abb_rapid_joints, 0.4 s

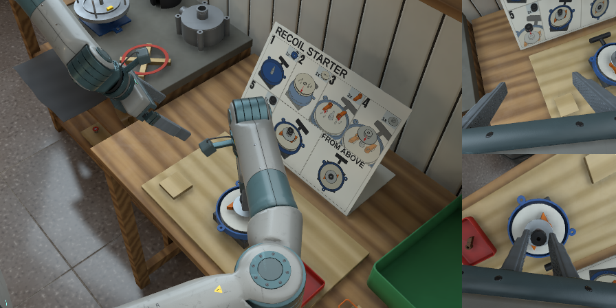R joints 92 15 -90 84 -88 91 -86, 647 -14 108, 0 0 -100, 42 91 0, 37. L joints 124 48 -123 135 -117 67 93, 585 229 184, 59 -1 -81, -2 -100 0, 128. Torso joints 628. Base. Camera 265 -604 1089, 32 56 -76, 87 -50 0
T_ROB_R: MoveAbsJ [92.4,15.0,-89.8,84.3,-88.2,90.8,-86.1], vmax, fine, tool0;
T_ROB_R: g_MoveTo 36.9;
T_ROB_L: MoveAbsJ [124.4,47.6,-123.0,135.4,-117.1,67.0,93.0], vmax, fine, tool0;
T_ROB_L: g_MoveTo 128.0;
Set_torso [628.3];
Set_base [0.0,0.0,0.0];

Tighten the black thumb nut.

T_ROB_R: MoveAbsJ [91.8,14.9,-88.9,83.9,-88.6,91.4,-146.3], vmax, fine, tool0;
